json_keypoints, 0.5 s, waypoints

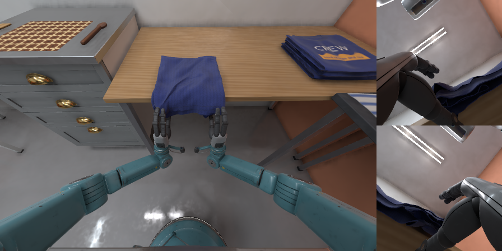R 556 -97 764, 82 11 56, -56 -8 83, 96, tips 15 -12 123, 21 105 125, 4 106 125. L 555 85 763, 81 -12 57, 56 -7 -82, 96, tips 15 13 123, 21 -106 124, 4 -106 126. Base. Head 0 55. Camera 253 0 1119, 57 0 -82, 0 -100 0
{"right": {"points": [457.2, -110.7, 696.7, 587.8, -92.7, 716.1, 523.2, -101.5, 812.1], "thumb": [14.7, -12.4, 122.7], "index": [20.8, 104.5, 124.6], "middle": [4.1, 106.2, 125.1]}, "left": {"points": [457.3, 98.9, 695.0, 587.7, 80.4, 715.4, 522.4, 88.9, 810.9], "thumb": [15.4, 12.5, 122.9], "index": [21.2, -105.6, 124.2], "middle": [3.9, -105.8, 125.6]}, "base": [0.0, 0.0, 0.000], "head": [0.001, 0.959]}

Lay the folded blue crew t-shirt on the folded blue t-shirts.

{"right": {"points": [465.2, -110.8, 702.7, 595.6, -92.8, 723.3, 530.3, -101.6, 818.6], "thumb": [14.8, -12.6, 122.7], "index": [20.8, 106.3, 123.9], "middle": [4.2, 106.7, 124.8]}, "left": {"points": [464.5, 98.3, 702.4, 594.7, 79.7, 722.9, 529.7, 88.3, 818.0], "thumb": [15.4, 12.2, 123.1], "index": [21.1, -105.4, 124.6], "middle": [4.0, -106.0, 125.6]}, "base": [0.0, -0.1, 0.000]}
